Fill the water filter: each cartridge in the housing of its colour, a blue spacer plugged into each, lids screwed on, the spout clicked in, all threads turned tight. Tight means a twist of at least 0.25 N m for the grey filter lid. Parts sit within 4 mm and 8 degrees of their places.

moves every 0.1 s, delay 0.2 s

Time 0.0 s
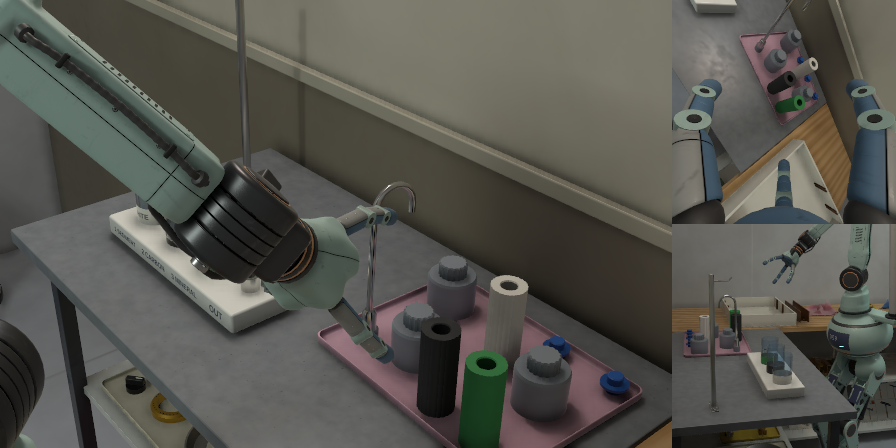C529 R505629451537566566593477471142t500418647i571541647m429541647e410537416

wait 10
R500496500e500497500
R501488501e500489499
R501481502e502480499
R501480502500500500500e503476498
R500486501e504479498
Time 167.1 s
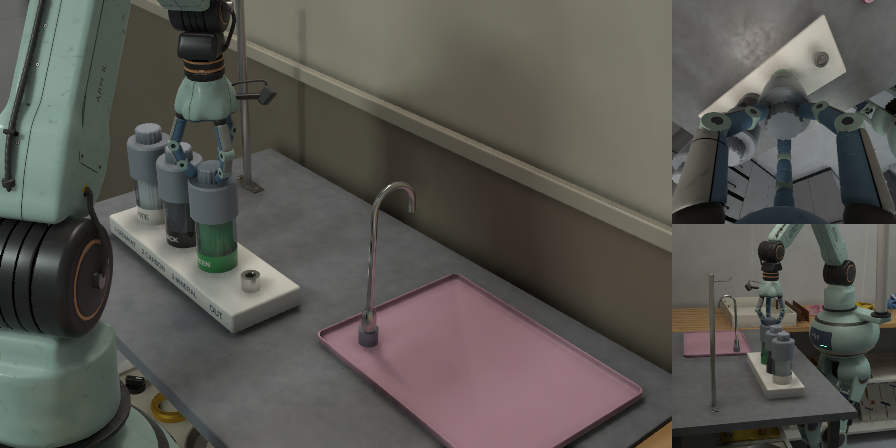C529 R452653571500600500456500410041t500472647i524514647m475515648e439545497

R500500500501551499500
R500500500501553499500t500530484i463481474m535476474
R500499500500551500500
R500500500500552500500
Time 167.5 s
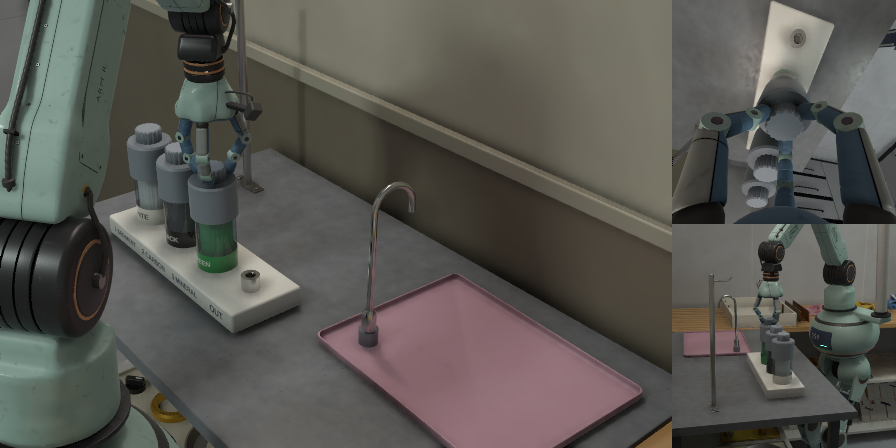C529 R452654571500600500406500467036t500474646i523512646m478515646e439545497

R500500500501552499500
R500500500501552499500
R500500501500552500500
R500500501500552500500
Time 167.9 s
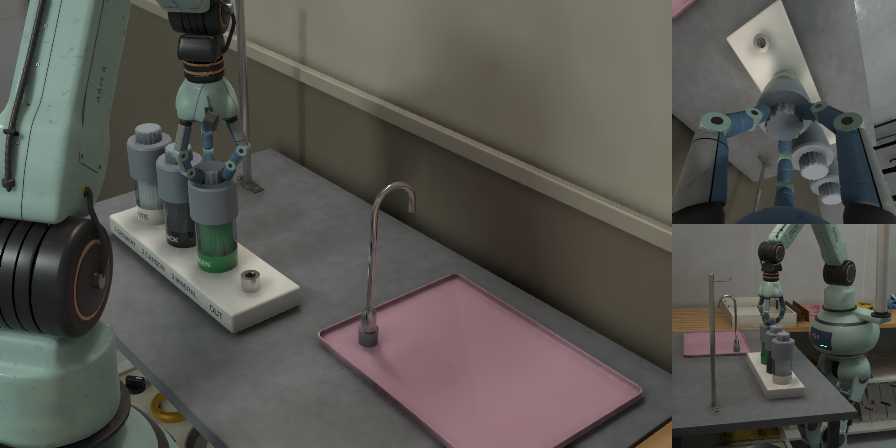C529 R452654571500600500406500533036t500474646i523512646m478515646e439545497

R500500501500552499500
R500500500501552499500i462482474m534475474
R501500500501551499500
R501500500500552499500
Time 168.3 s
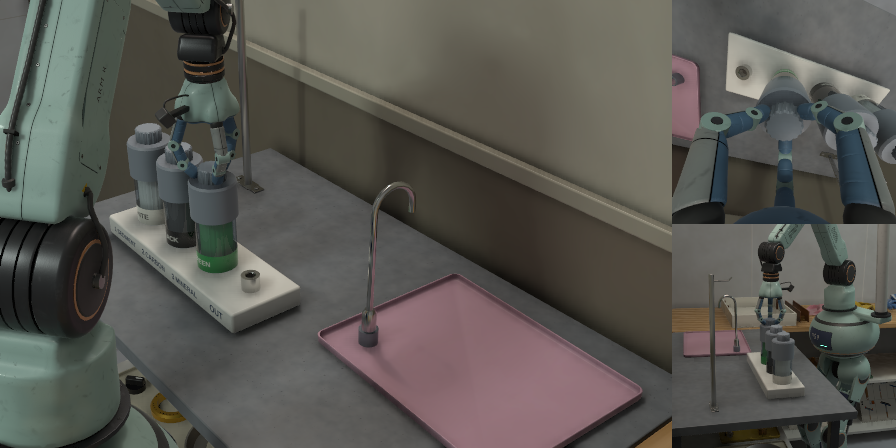C529 R452654571500600500464500593036t500474646i523512646m478515646e440546498

R501500501500552500500
R501500500500552500500
R501500500500553499500
R501500500500552499500
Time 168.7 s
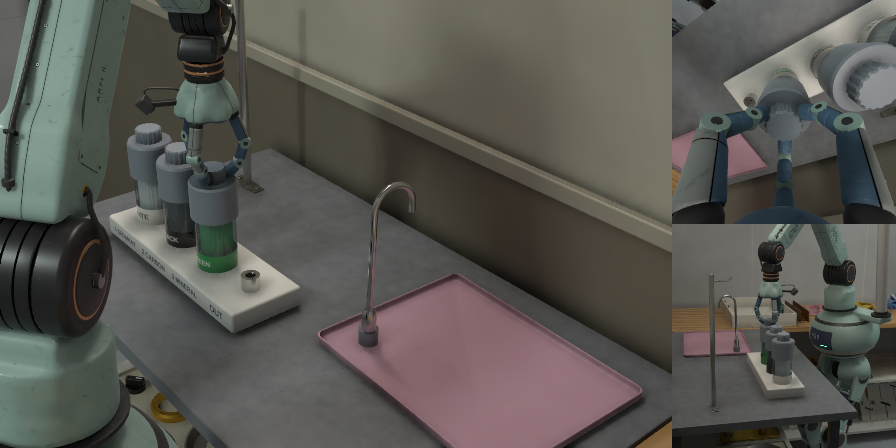C529 R452654571499600500539500592036t500474646i522512646m477514646e440546498

R501500500501551499500
R501500500500552499500
R501500499500552499500i463483475m534475474
R501500499500552499500
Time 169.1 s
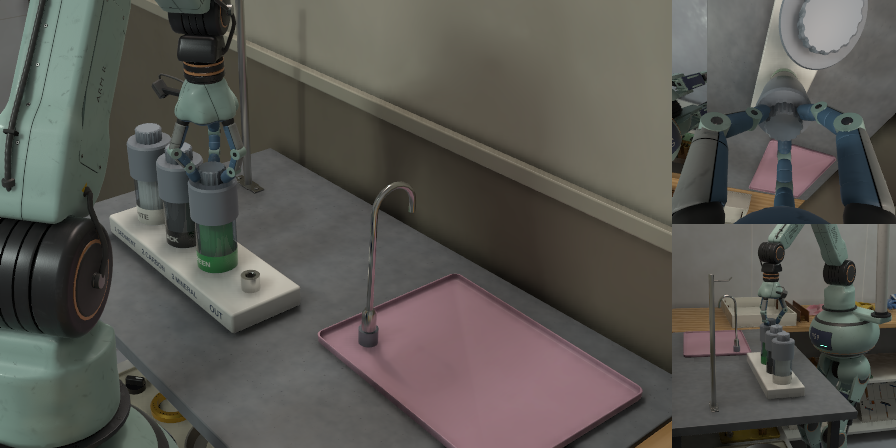C529 R452654571500600500588500547036t500474646i522512646m477514646e440546498

R501500499500552499500
R501500499500551499500
R500500499500551499500
R500500499500552499500
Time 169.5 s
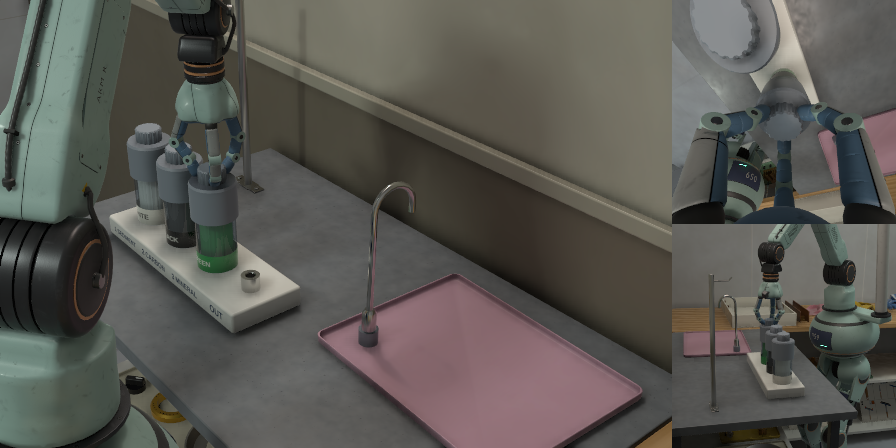C529 R452655571500600500593500463036t500474646i522513646m477514646e440546498

R500500499500551500500
R500500499500552500500
R500500499500548499500
R500500499500531499500
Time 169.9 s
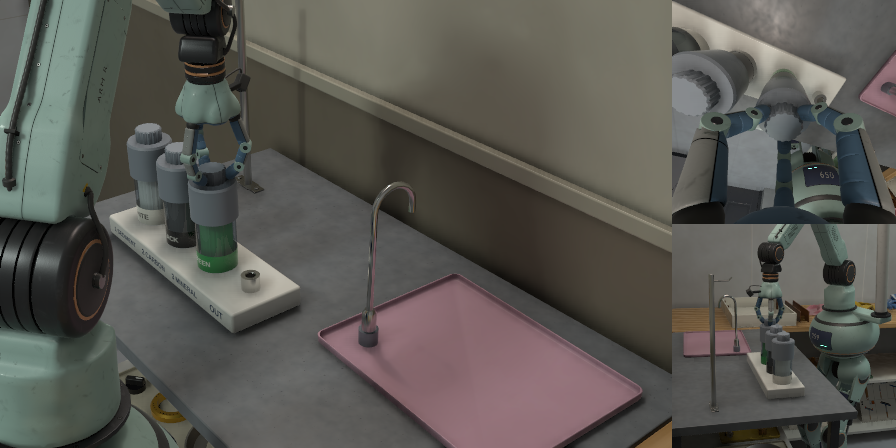C529 R452655571499600500542500409036t500474646i522513646m476514646e440546498

hold
R499500500500502500500
hold
hold
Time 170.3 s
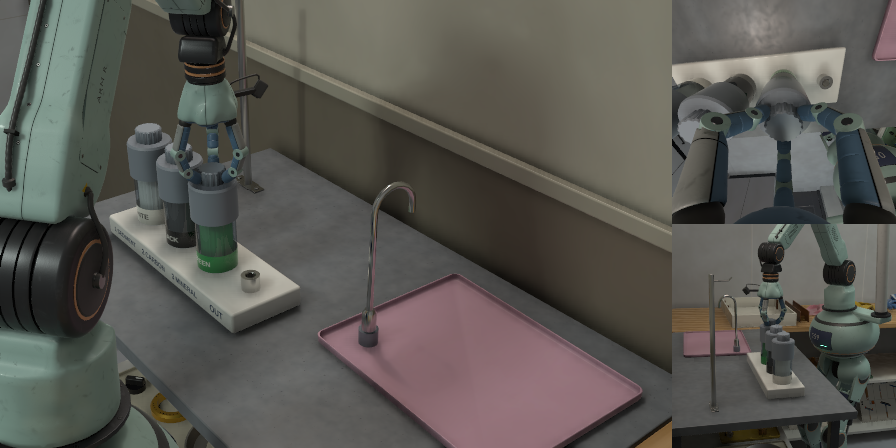C529 R452655571500600500506500400036t500474646i522513646m476514646e440546498

R499500500499499500500t500523489i471486483m528481482
R500500500499498500500t500508497i489495496m510492496
R500499500500497500500t500499500i501500500m499500500
R499499499500497500500t500497500i503501500m498501500
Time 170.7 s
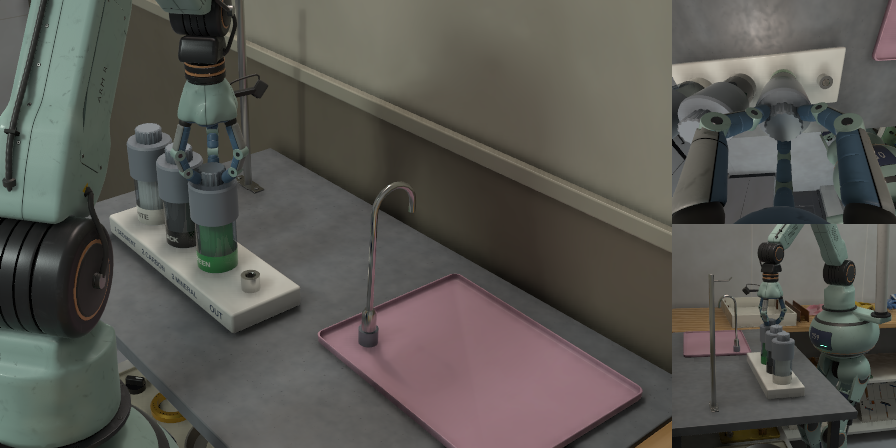C529 R452655571500600500506500400037t500474646i522513646m476514646e440546498

R499500500500497500500t500495500i504502500m497502500
R500500500500494500500t500492500i508504500m494504500
R500500500500477500500t500493500m495503500
R500499500500460500500t500496500m497502500
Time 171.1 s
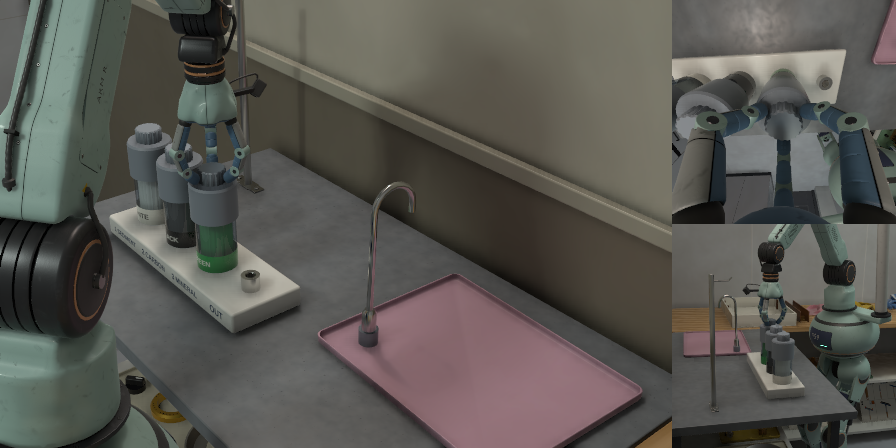C529 R452655571500600500511500401045t500469646i525515646m473515646e440546498

R500500500499452500500i502501500
R500500500499450500500
R500500500500449501500
R500500500500450501500
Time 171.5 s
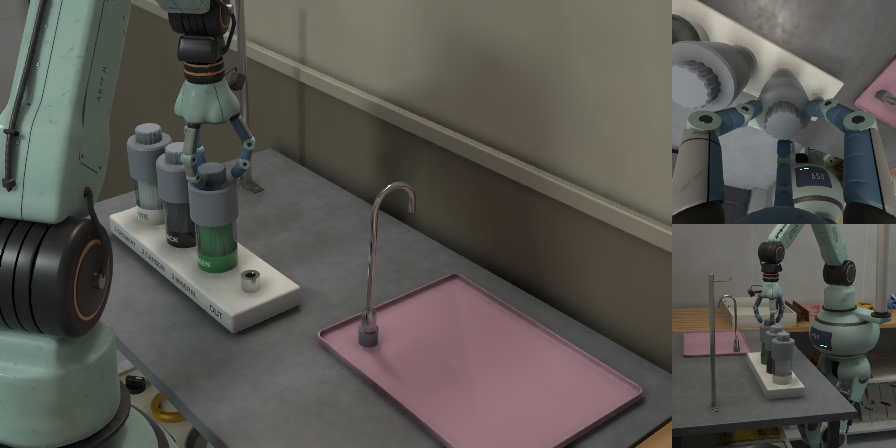C529 R452655571500600500564500424056t500464646i531518646m469518647e439546498

R501500500500449500500
R500500500499449500500
R500500500499450501500
R500500500499450501500
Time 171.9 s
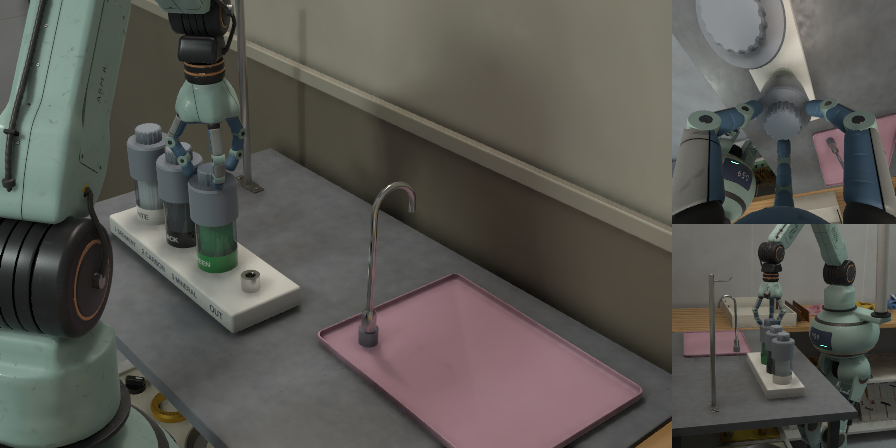C529 R452654571500600500599500489056t500464646i531518646m469518647e440545498

R500500500500449501500
R500500500500449500500
R500500500500450500500
R500500500499450501500
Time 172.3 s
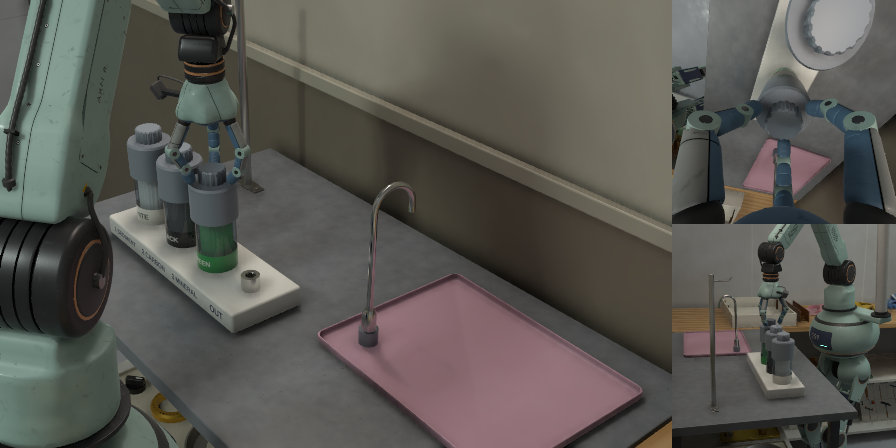C529 R452655571500600500585500552056t500464646i531518646m469518647e440546498

R500500500499449501500
R500500500500449500500
R500500500500449500500
R500500500499449500500t500504500i496498500m504498500
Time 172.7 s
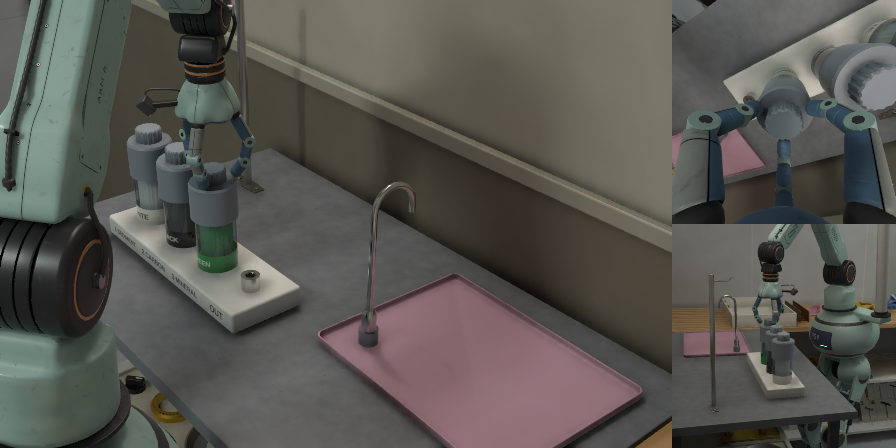C529 R452655571500600500518500598056t500464646i531518646m469518647e440546498

R500500500499449501500
R500500500500452501500t500504500i496498500m504498500
R500500500500471500500t500504500i496498500m504498500
R500500500500491500500t500504500i496498500m504498500
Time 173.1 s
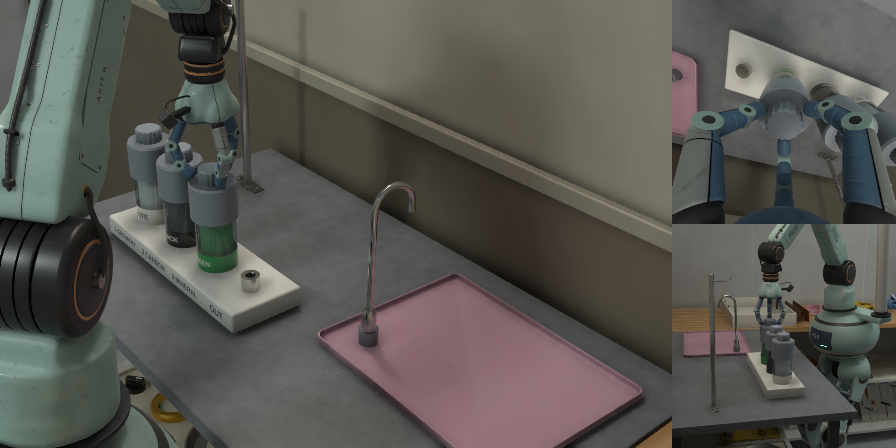C529 R452654571500600500446500584049t500467646i528517646m472516647e440546498

R500500500500501500500t500504500i496498500m504497500
R500500500500506500500t500504500i496498500m504497500
R500500500500522500500t500504500i501500500m499500500
R500501500500538500500t500505498i492496497m508495496
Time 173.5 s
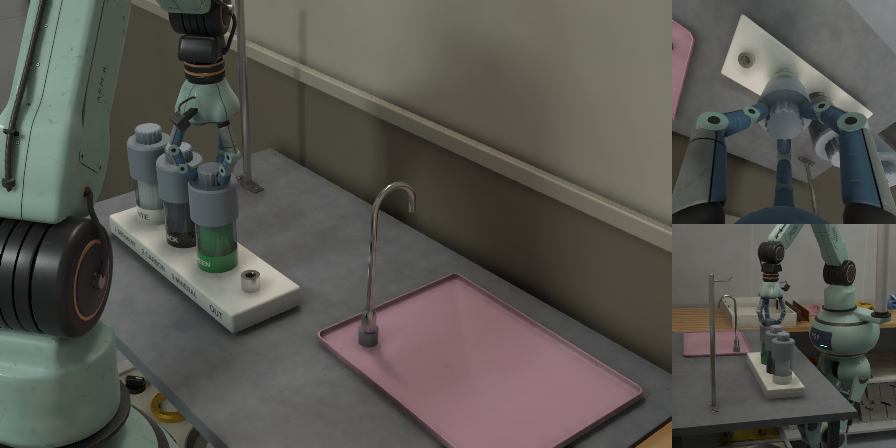C529 R452654571500600500434500575042t500472646i525515647m475514647e440545498

R500501500500546499500t500517493i476488489m523486488
R500500500500547499500t500527486i464481477m535479477
R500500501501548499500t500529484i462480474m536479474
R500500500501547500500
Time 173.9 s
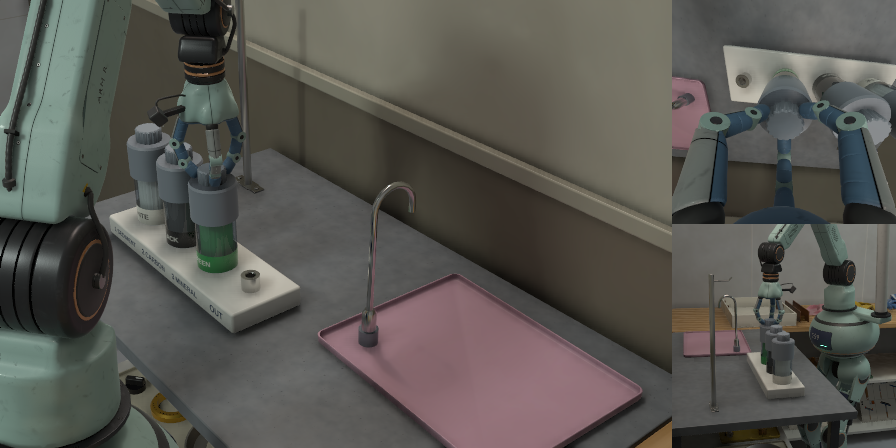C529 R452655571500600500484500599038t500474646i525513646m477513646e440546498

R500500500501547500500i462482475
R500500501500548500500t500528485i462482474m535479475
R500499501500548499500i461484475
R500500502500549499500i459486475m532476476
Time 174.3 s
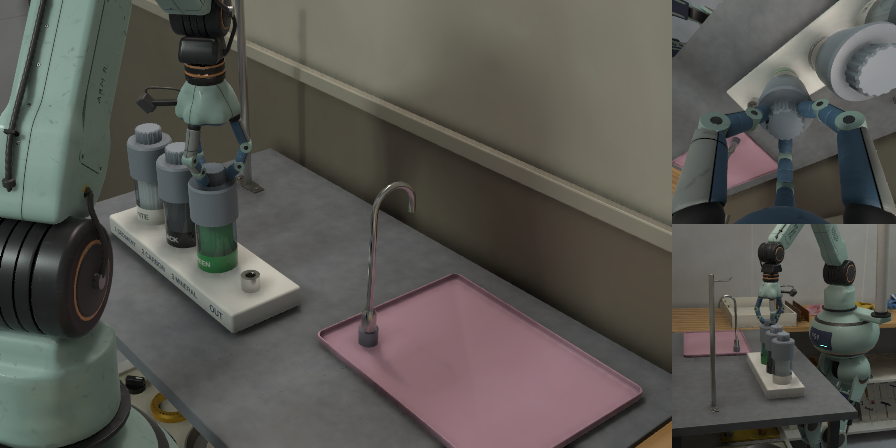C529 R452655571500600500551500586037t500475645i526511646m480515645e440546498

R499500502501549499500
R499499503501549499500i454492473m525470477
R500499503501549499500i454497474m522465476
R502499502500547499500i455503477m520459476
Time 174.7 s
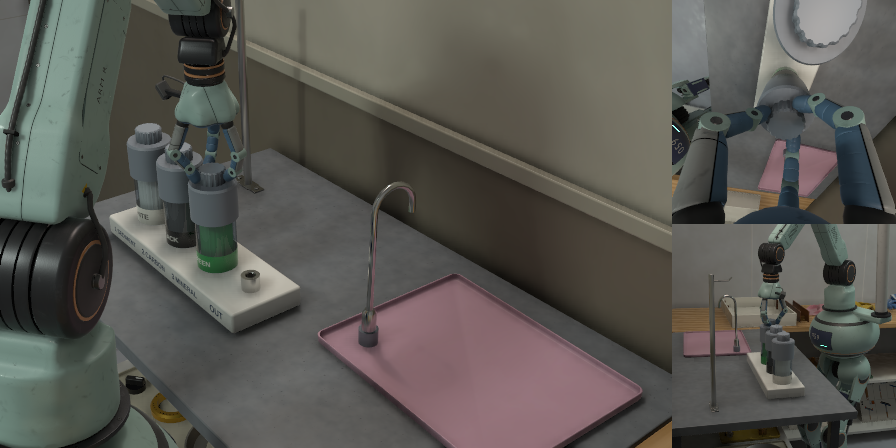C529 R452655570500600499594500533037t500475645i529501645m488523644e440546498

R502498500501531499500t501527485i458509479m517455475
R503497497501513500500t501527485i462515482m514450475
R503497498t501527485i462519482m510447474
R503497498t501527485i461521483m510447475
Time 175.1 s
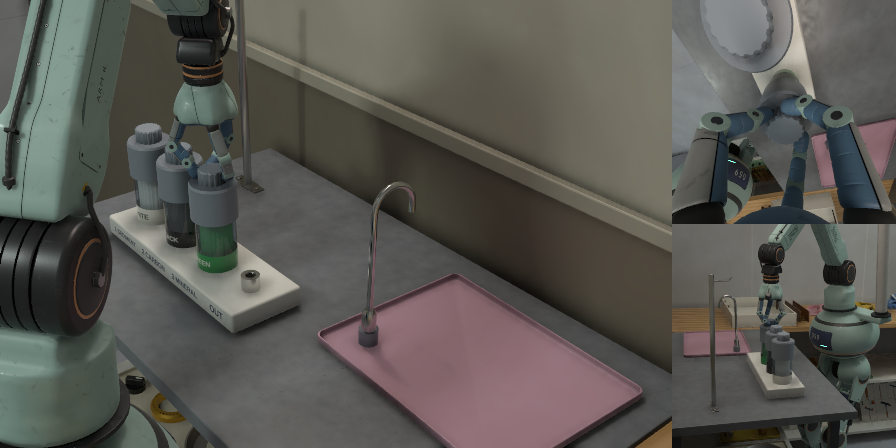C529 R451656572500600499598500482035t500477644i522492641m495529642e439546499

Rt501521489i467513485m513456478
R503497498501500499500t500507497i487503496m511482492
R503498498501499499500t500499500i501501500m499501500
R503499498500499500500t500497500i503502500m497502500
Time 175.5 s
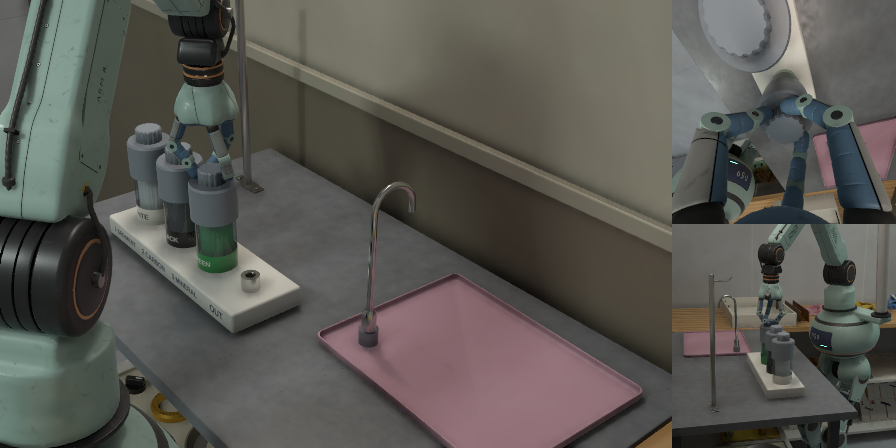C529 R451656572500600500598500481035t500476644i522492641m495529642e440546499

R502499498500498500500t500496500i503504500m495503500
R501501498t500488501i512515503m482503503
R501501499500498500500t500486501i512523504m481497503
R501501499500498500500t500491502i510529504m482492504
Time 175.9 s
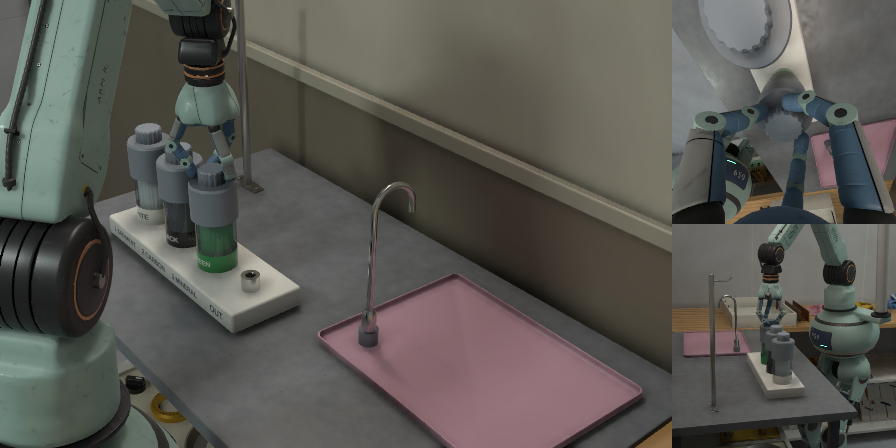C529 R452656571500600500599500484044t500471645i527492641m492531642e440546498

R500500500t500500501i501516502m490493502
Ri498509502m493493502
Ri496500501m496495501
R500498500m497496500
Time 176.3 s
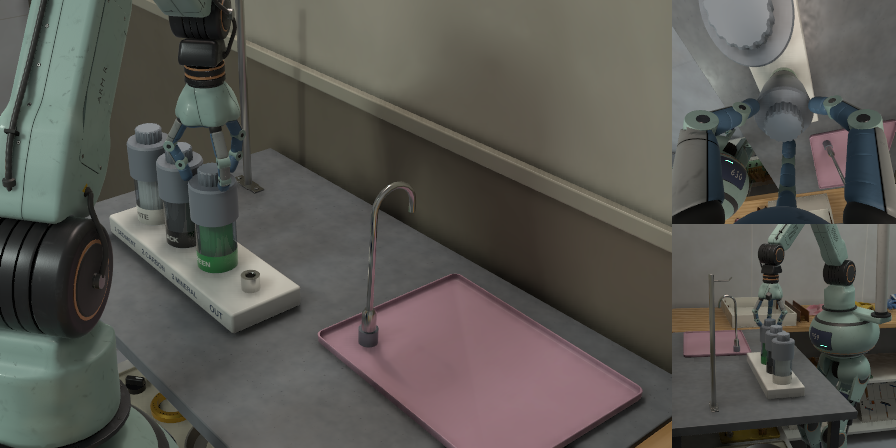C529 R452656571500600500599500486062t500461647i536519646m472523646e440546498

R502487499500499500500
R505474497500497500500m501498500
R514464491500493500500t500505499i493496498m507495498
R525462484500489500500t500504500i496498500m503498500
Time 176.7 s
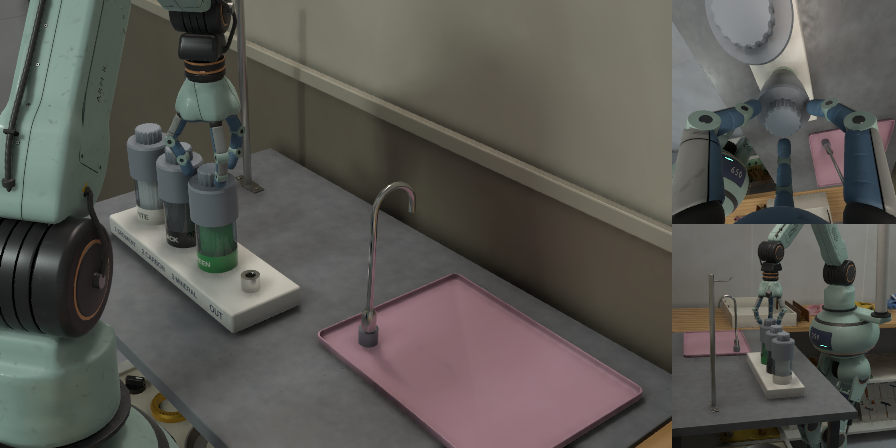C529 R453652571500600500599500487058t500463647i532519647m468519647e440545497

R535468477499486501500t500510498i488493497m511494497
R540476474499485501500t500503501i498499501m501499501
R543481473499485501500t500505499i493496498m507496498
R545484472499485500500t500512496i485491494m515491494
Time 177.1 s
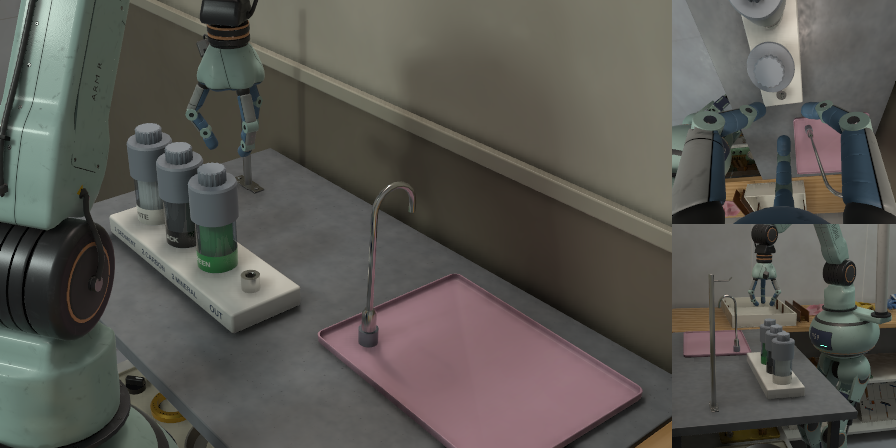C529 R462639564499600500600501501046t500468646i527516646m474515646e441540488

R546489471499485500500t500503499i497498499m503498499
R545493471499485500500t500507498i492495497m508496497
R545498471499484500500t500495503i508505504m492505504
R546502471499484501500t500498503i505503504m495503504
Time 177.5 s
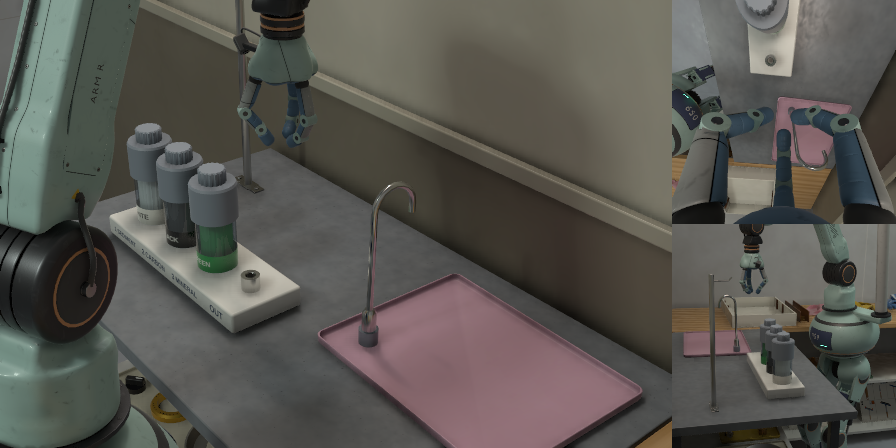C529 R484632551499600500596502527024t500477644i516509643m484509643e446537480

R546506472499485501500t500499501i500500501m500500501
R544508473500486500500t500501500i501501501m499501501
R537507477500488500500t500505498i494496498m506497498
R528506482500490500500t500500501i502501501m498501501
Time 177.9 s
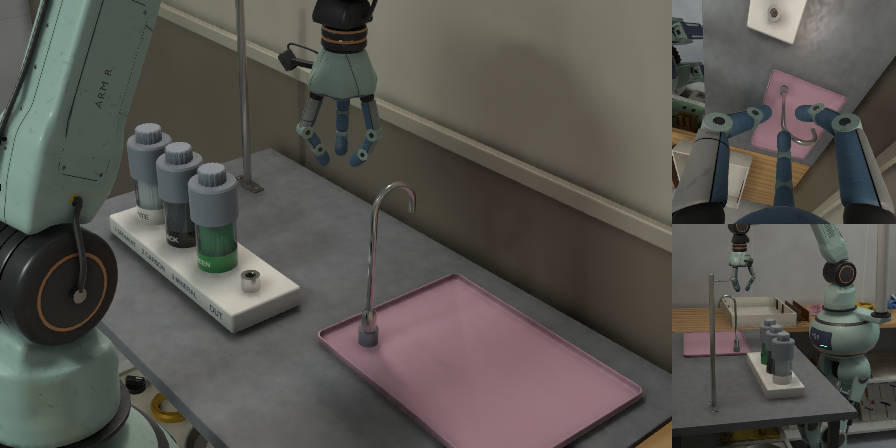C529 R504633538497600499588503548030t500476646i519511646m481511645e453537477

R515503491
R504501497499498499500
Rm498501501
hold
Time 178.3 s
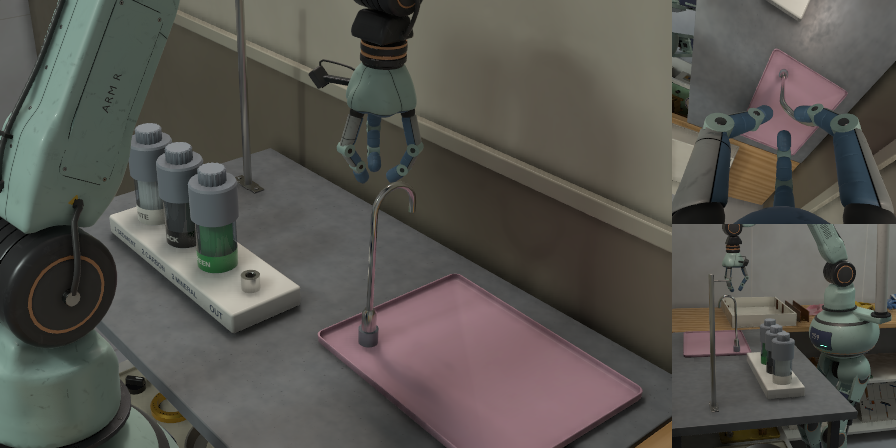C529 R515635532497600499582503558030t500476647i520511646m481511646e458539476

hold
R500510501
R500520501
R500529500
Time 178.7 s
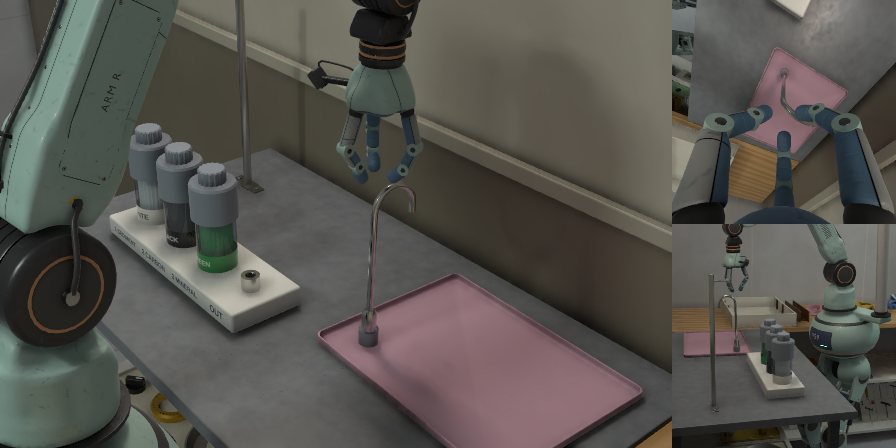C529 R514635532498600498581503558032t500476647i520512646m479512647e458539476

R499534500
R499537499
R499537499
R499532500
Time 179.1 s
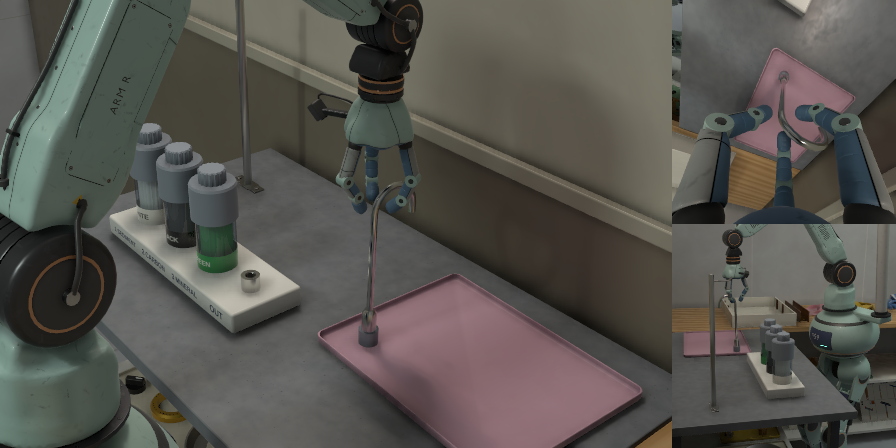C529 R514648532498600498581503558032t500476647i520512646m479512647e461541480

R499525500
R499519500
R500514500
R500508500
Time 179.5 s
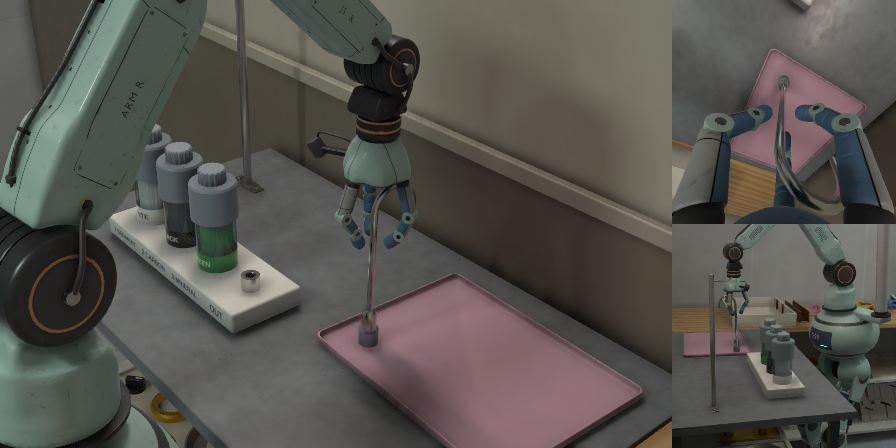C529 R514660532498600498581503558032t500476647i520512646m479512647e465545484

hold
hold
Rt500505500i496498500m504497500
hold
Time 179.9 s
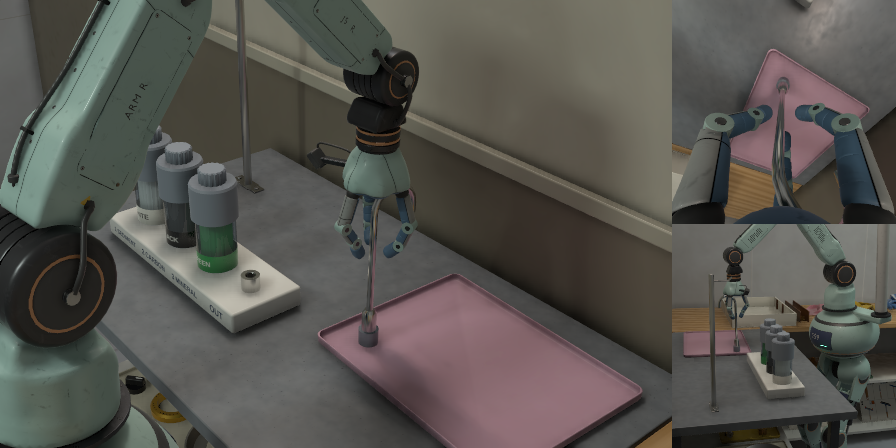C529 R514664532498600498581503558032t500476647i520512646m479512647e466547485

Rt500505500i496498500m505497500
Rt500505500i496498500m505498500
Rt500505500i496498500m505498500
Rt500505500i496498500m505497500
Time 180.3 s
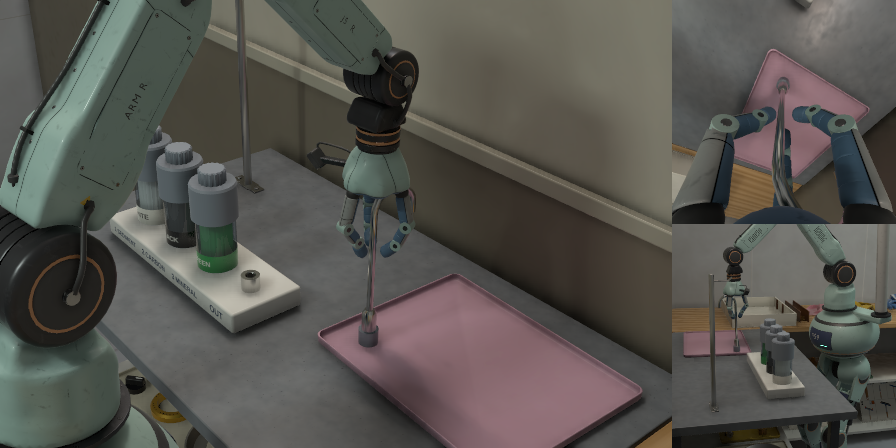C529 R514664532498600498581503558022t500481647i517510646m484509647e466547485

Rt500505500i496497500m505497500
Rt500505500i496497500m505497500
Rt500500499i496497500m505497500
Ri495498500m500499499
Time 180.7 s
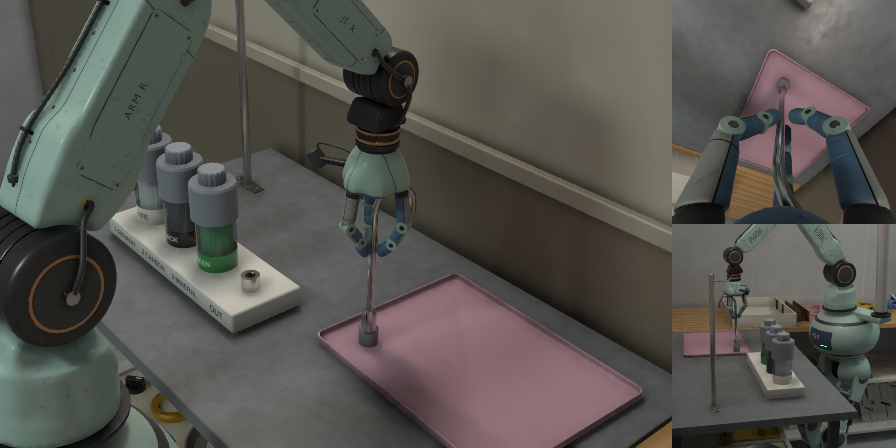C529 R514664532498600498581503558011t500487647i512507647m489507647e466547485

Ri495498500
Ri495497500m499500499
Ri499499499m502499499
Rt500507497i493495495m511494495
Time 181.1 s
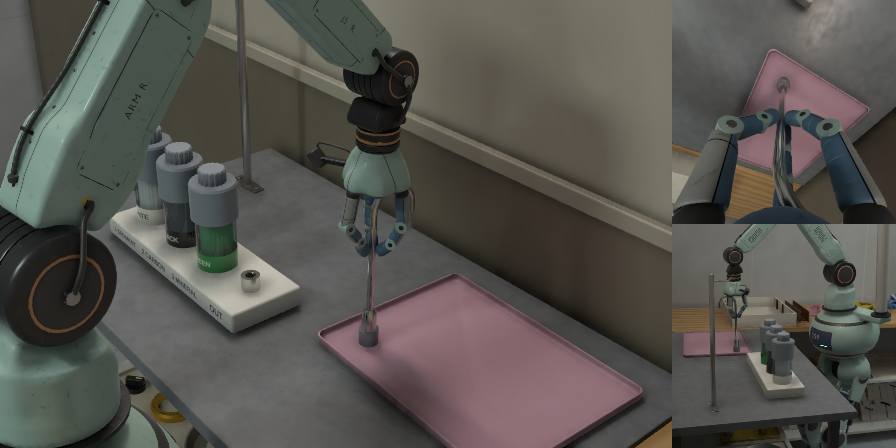C529 R514664532498600498581503558008t500485647i507505647m489506647e466547485

Rt500513494i486492490m518490490
Rt500514493i485491489m517490489
Rt500512494i486492490m515490490
hold
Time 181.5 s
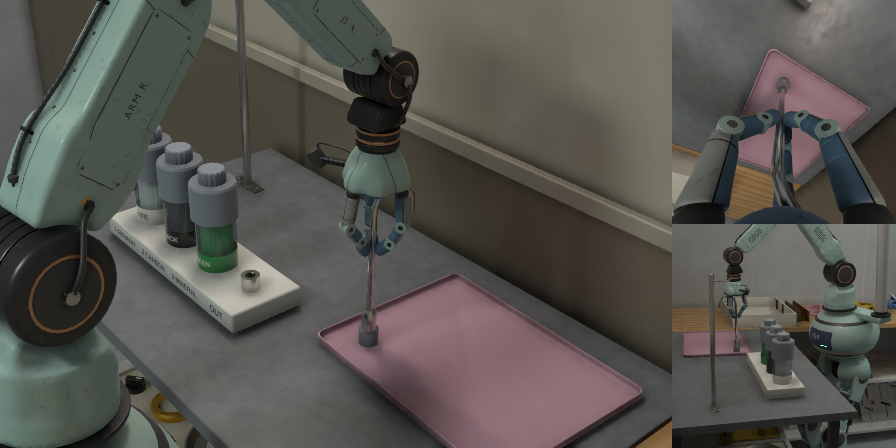C529 R514664532498600498581503558004t500487646i506503646m492506646e466547485

Rt500512494i487492491
hold
hold
R500487500
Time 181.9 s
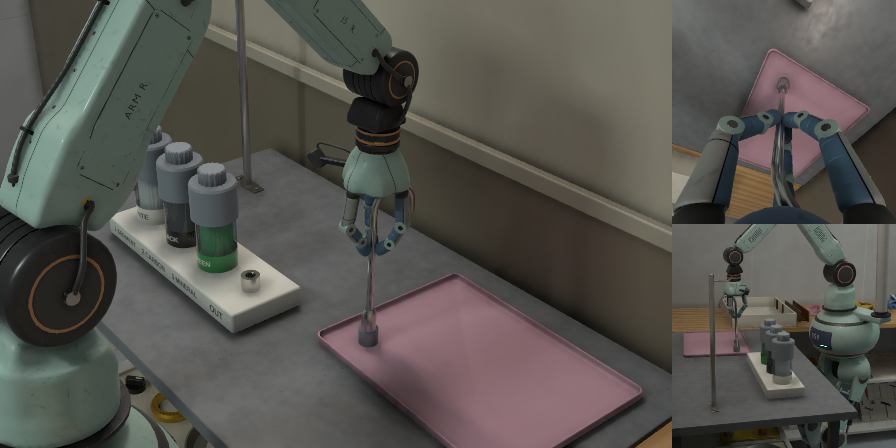C529 R514664532498600498581503558004t500487646i505503646m492506646e466547485

R499475500500499500500
R497475501501495500500m514489490
R494483502501491501500t500513493i486492490m515488489
R492490503500486501500t500515492i484490488m517487487
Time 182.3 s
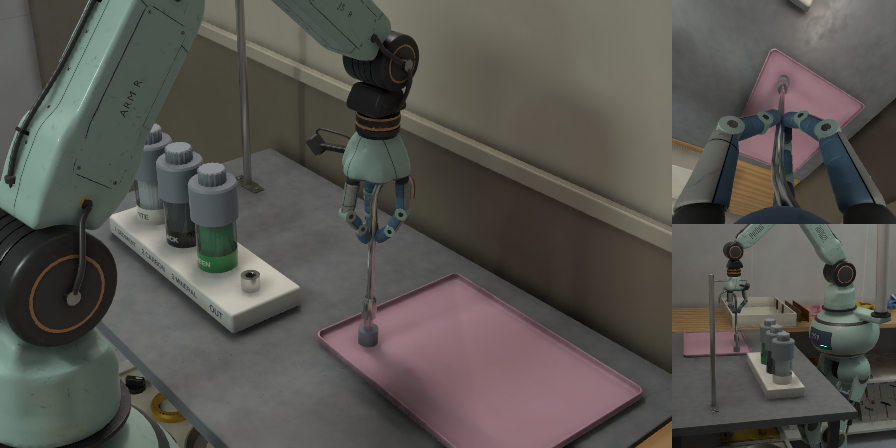C529 R514658532498600498581502559004t500487646i505503646m492506646e464545483

R492494504500483500500t500517491i482489487m519486485
R491496504500481500500t500517490i481489486m520485484
R491497504500481501500i482489486
R491497504500482501500
